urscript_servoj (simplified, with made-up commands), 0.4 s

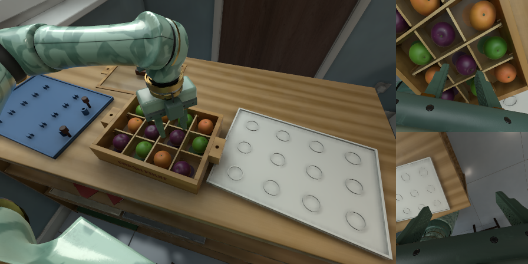R joints 136 52 -99 76 -131 143 149, 542 -384 303, 0 0 -100, 0 -100 0, 110. L joints 92 55 -78 127 126 -119 -15, 423 216 78, 0 0 -100, 80 -61 0, 45. Torso joints 216. Base. Head 26 52. Camera 188 33 442, 55 27 -79, 44 -90 0
right: servoj([2.3736, 0.9158, -1.7330, 1.3311, -2.2853, 2.4993, 2.5940])
right: rq_move(0)
left: servoj([1.6024, 0.9525, -1.3547, 2.2228, 2.2062, -2.0687, -0.2676])
left: rq_move(152)
set_torso([0.216])
set_base([0.000, 0.000, 0.0000])
set_head([0.4550, 0.9158])

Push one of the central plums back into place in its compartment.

left: servoj([1.5555, 0.9488, -1.3520, 2.2222, 2.1485, -2.0533, -0.3146])
set_base([0.000, 0.000, -0.0003])
